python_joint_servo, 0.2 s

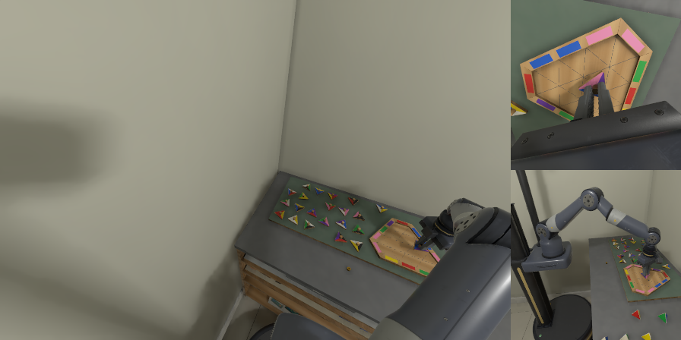R joints 26 66 49 0 66 40, 611 -266 78, -1 1 -100, -91 -41 0, 11. Torso joints 584. Base. Camera 17 190 768, 68 33 -66, 44 -90 0
arm.servo_j([0.451, 1.144, 0.848, 0.003, 1.159, 0.692])
arm.gripper.move(0.011)
torso.move(0.584)
base.move(0.000, 0.000, 0.000)

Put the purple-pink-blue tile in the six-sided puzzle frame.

arm.servo_j([0.513, 1.190, 0.780, 0.004, 1.182, 0.813])
arm.gripper.move(0.000)
base.move(0.000, 0.000, 0.001)
